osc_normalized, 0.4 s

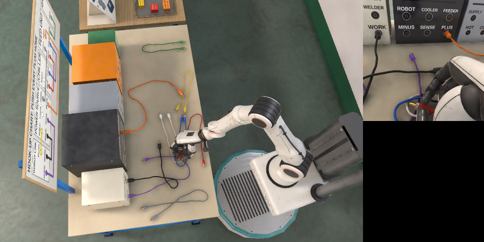R 501 -280 17, 32 36 -88, 75 -66 0, 0, tips 24 52 154, 26 81 157, 9 64 89, -14 61 79, -31 60 72. Base. Camera 693 146 1683, -15 -35 -93, -94 33 3

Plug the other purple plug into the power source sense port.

[-0.019, -0.018, -0.004, 0.010, -0.001, 0.028, 1.00, 0.000, 0.000, 0.000, 0.000, 0.000, 0.000, 0.000, 0.000, 0.000, 0.000, 0.000, 0.000, 0.000, 0.000, 0.000, 0.000, 0.000, 0.000]
